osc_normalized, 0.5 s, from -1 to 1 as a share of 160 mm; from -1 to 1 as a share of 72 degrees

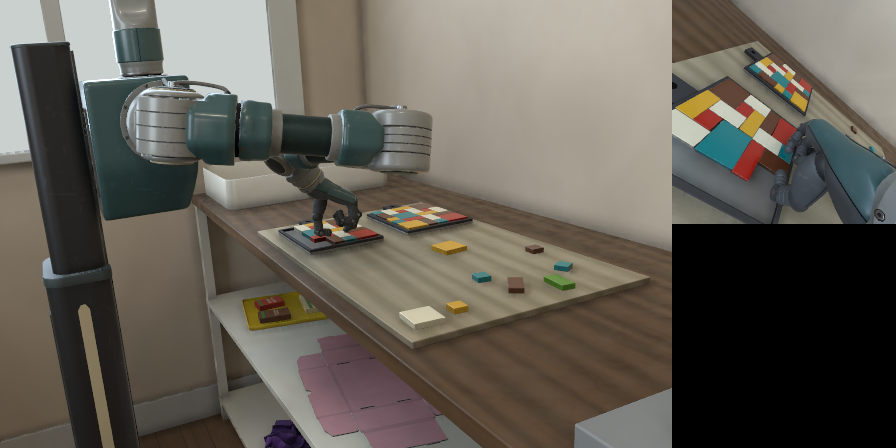R 416 77 37, 2 2 -100, 100 2 2, 15, tips 17 26 107, 17 68 108, 6 44 73, -10 40 65, -21 39 58. Base. Camera -97 -1101 400, 38 89 -25, 91 -41 -7

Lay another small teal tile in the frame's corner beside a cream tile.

[0.198, -0.570, 0.070, -0.005, 0.007, -0.043, 0.68, 0.000, 0.000, 0.000, 0.000, 0.000, 0.000, 0.000, 0.000, 0.000, 0.000, 0.000, 0.000, 0.000, 0.000, 0.000, 0.000, 0.000, 0.000]
